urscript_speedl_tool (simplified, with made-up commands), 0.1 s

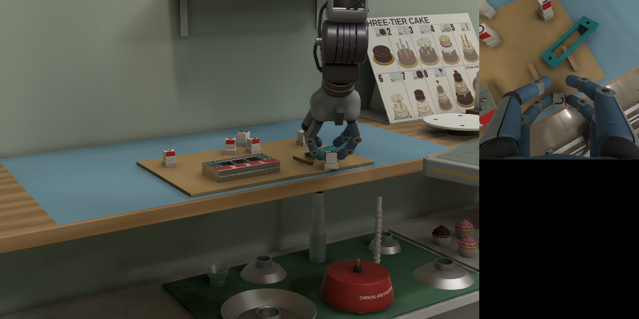R 175 332 1332, -2 87 49, 100 0 5, 21, tips 18 -18 147, 18 18 147, -18 19 146, -18 -18 147. Base. Camera 379, 0 26 97, 100 1 0

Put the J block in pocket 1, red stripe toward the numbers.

speedl(in_tool([0.000, 0.000, 0.000, 0.00, 0.00, 0.00]), a=5)
rq_move(225)
set_thumb([0.000, 0.000, 0.000])
set_index([0.000, 0.000, 0.000])
set_middle([0.000, 0.000, 0.000])
set_ring([0.000, 0.000, 0.000])
set_base([0.000, 0.000, 0.00])
